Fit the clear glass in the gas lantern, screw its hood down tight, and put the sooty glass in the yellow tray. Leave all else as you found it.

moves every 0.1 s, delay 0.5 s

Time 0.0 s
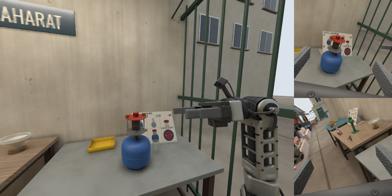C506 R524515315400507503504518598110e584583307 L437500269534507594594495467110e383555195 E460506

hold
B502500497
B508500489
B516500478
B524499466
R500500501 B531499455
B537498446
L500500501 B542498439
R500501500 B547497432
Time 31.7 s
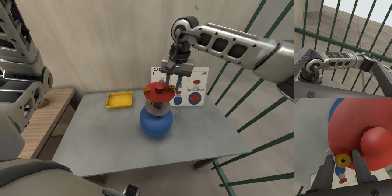C545 R529565333500600500414500550032e580521283 L505482306597507524524495403110e414537311 E517545

R500500500500560500500
R500500500500560500500
R500500500500560500500
R500500500500561500500
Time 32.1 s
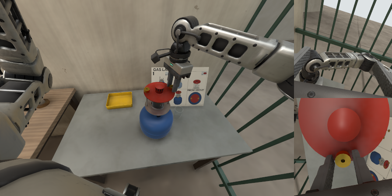C545 R529565333500600500485500599032e580520283 L505482306597507524524495403110e414537311 E517545

R500500500500561499500
R500499500500560499500
R500499500500560500500
R501500500501560500500
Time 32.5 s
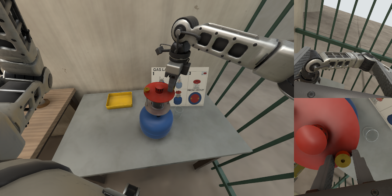C545 R529565333500600500568500574032e580520283 L505482306597507524524495403110e414537311 E517545

R501500500500560500500
R500500500500560500500
R500500500500560500500
R500500500500560500500e499503501
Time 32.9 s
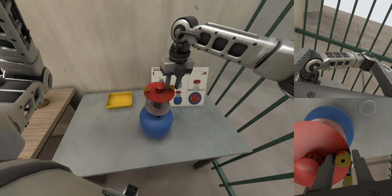C545 R529565333500600500600500504032e580519283 L505482306597507524524495403110e414537311 E517545

R500500500500553500486
R499501500500511500500
R500500500500466500500
R500500500500444500500
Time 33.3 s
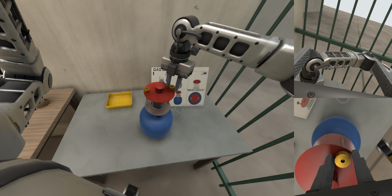C545 R529565333500600500566500425032e580519283 L505482306597507524524495403110e414537311 E517545

R500500500500440500500
R500500499500439500500
R500500499500439500490
R500500499500440500500
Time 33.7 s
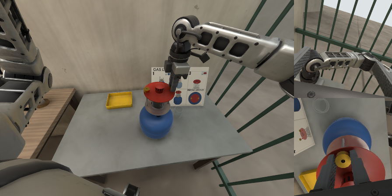C545 R529565333500600500521500402025e580520283 L505482306597507524524495403110e414537311 E517545

R500500499500440500500
R500500499500440500500
R500500499500439500500
R501500499500439500500
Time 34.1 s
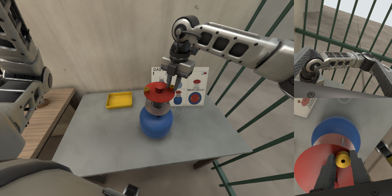C545 R529565333500600500589500454025e580520283 L505482306597507524524495403110e414537311 E517545

R501500499500440500500
R501500499500440500500
R501500500500440500500
R501500500500440500500
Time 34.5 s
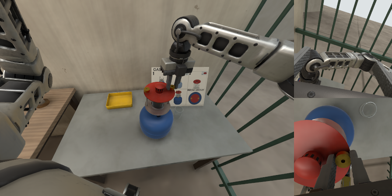C545 R529565333500600500596500529025e580520283 L505482307597507524524495403110e414537311 E517545

R501500500500440500500
R501500500500440500500
R501500500500439500500
R501500500500439500500
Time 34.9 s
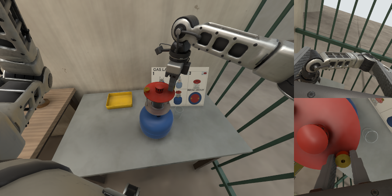C545 R529565333500600500526500597025e580520283 L505482306597507524524495403110e414537311 E517545

R501500500500440500500
R501500501500440500500
R501500501500440500500
R500498501500440500500
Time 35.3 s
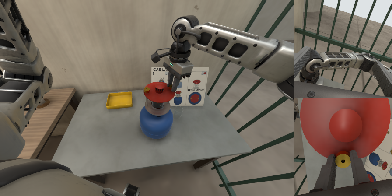C545 R529565333500600500441500581025e580521283 L505482306597507524524495403110e414537311 E517545

R500497501500444500500
R500498500500464500500
R500499500
R500500500500498500500
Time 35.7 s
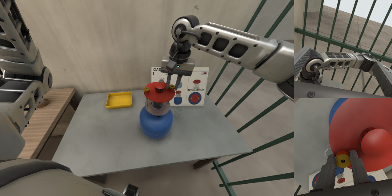C545 R529565333500600500401500516025e580521283 L505482306597507524524495403110e414537311 E517545

hold
R500498500 L500501500501500501496
R500489500 L500506502505501504500
R501479499 L500511504511502509492
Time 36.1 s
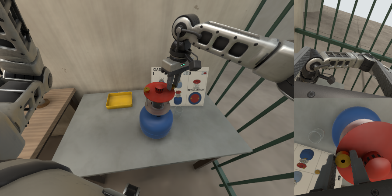C545 R529564333500600500417500444025e580520283 L505482306597507524524495403110e414537311 E517545

R507475495500503500500 L500518507518503515500
R516479489500508500500 L501524508523505520491
R529494479500515500500 L501528509526507523500
R539511470500520500500 L501530510528509525490
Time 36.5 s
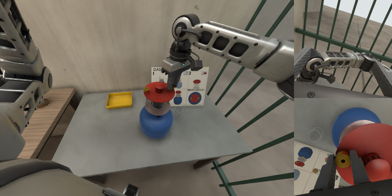C545 R529563333500600500418500443025e580519283 L505483307597508523524497403106e413537311 E517545

R545522466499523500500 L501530511528512525500
R545527466499525500500 L500530511527515525491
R540536470499525500500 L499530510526517525500
R534545474499525500500 L499530510525518524491
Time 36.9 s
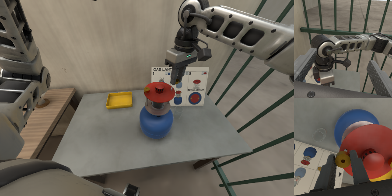C545 R534554330500600500413500450025e587516280 L505491310594524522515529405089e413536311 E517545

R526552481499523500500 L499530510524520524500
R518557486500521500500 L499529510523522524491
R511561491500519500500 L498529511521524523500
R506562495500518500500 L498529511519526522492
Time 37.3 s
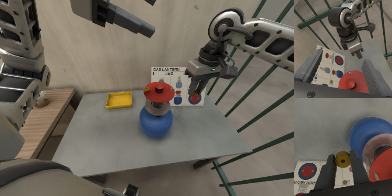C545 R550562317500600501402500478025e603521270 L505503314587546520486561422070e414534312 E517545

R503562498500517500500 L498529510517527522500
R501562499501515500500 L498528509516528522500e508490504
R500562500501515500500 L498528509515530521500e503484502
R500561500500515500500 L497527510513531521500e501480501
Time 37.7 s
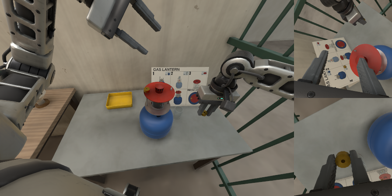C545 R562584309500600500401500513025e614532259 L505515318572567517443571458052e418533314 E517545

R500555500500514500500 L497528510510532520500e503479501
R500548500501511500500 L497527510508533520500e509483503
R499537500501507500500 L497527509506534519500e510485503
R500527500 L497527509504534518500e512485503
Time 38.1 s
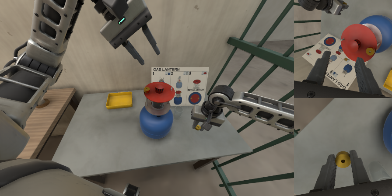C545 R563611307500600500407500537025e613544256 L504528322553584512415553504044e422531316 E517545

R500520500500501500500 L497527507502532517500e513487503
R500517501 L497525504500529515500e516494504
R500510500 L498520502499522511500e512498503
R500503500500500500515 L498514501499515507500e507494501
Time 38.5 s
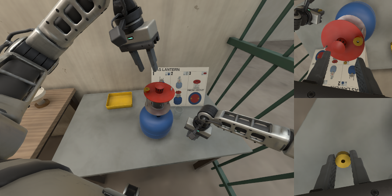C545 R564635307500600500417500555025e608556256 L503540327529595507417522552044e424523317 E517545

R500500500 L499507500500508503500
hold
hold
hold
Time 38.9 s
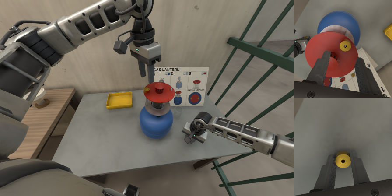C545 R563646307500600500419500558025e605561256 L501553330504600500451502587044e431518318 E517545

hold
L500507500500500500494
L500515499
L500519499
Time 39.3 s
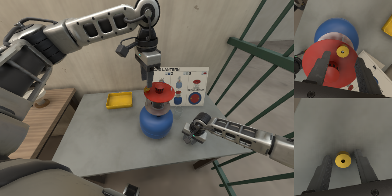C545 R564646307500600500419500558040e605561256 L501555330500600500461500592044e432517318 E517545

L500519500
L499517500
L500514500
L500508500
L500502500500495500480
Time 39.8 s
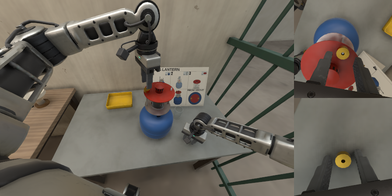C545 R563646307500600500419500558040e605561256 L501559330500600500460500592038e431519318 E517545

L500500500500475500500
L500499500500453500500
L500500500500442500500
L500500500500440500500e501496500
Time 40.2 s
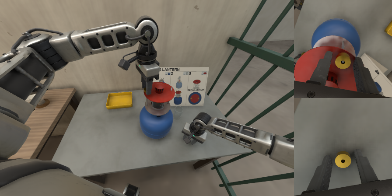C545 R563646307500600500419500558040e605561256 L501566330500600500460500592038e431522319 E517545

L500500501500440500492
L500500501500440500500
L499499501500439500500
L499499501500439500500e498494499
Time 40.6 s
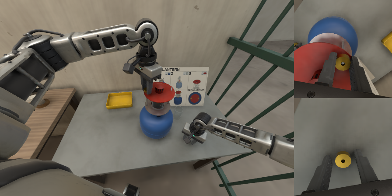C545 R563646307500600500419500558040e605561256 L501566329500600500423500564024e430522319 E517545

L499499501500440500500
L498499501500440500500
L498499500500439500500
L498500500500439500500
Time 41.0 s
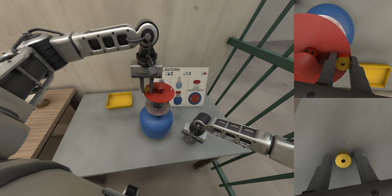C545 R563646307500600500419500558040e604561256 L501567329500600500400500492024e430521319 E517545

L498500500500440500500
L498499500500440500500
L498499499500440500500e498495499
L498499499500440500500
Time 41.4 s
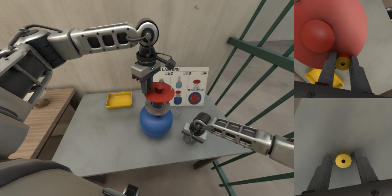C545 R563646307500600500419500558040e604561256 L501566330500600500444500417024e430519318 E517545

L498499499500440500500
L498500498500439500500
L498500498499439500500e499494499
L498499498499440500500
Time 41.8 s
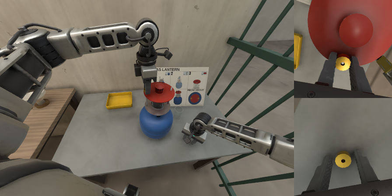C545 R563646307500600500419500558040e604561256 L502566330500600500529500404024e430519318 E517545

L499499498499440500500
L499499498499440500500
L499499498499440500500
L500499498499440499500
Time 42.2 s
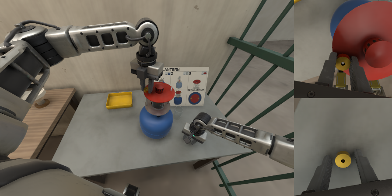C545 R563646307500600500419500558040e605561256 L501566330500600501596500474024e430516318 E517545

L500499498500440499500
L500499498500444500500e501493499
L500500499500465500500
L500500499500487500500
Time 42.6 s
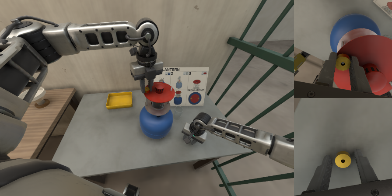C545 R563646307500600500419500558040e605561256 L501566330500600501587500549023e430515318 E517545

hold
hold
L500500499500525500510
L500500499500550500509
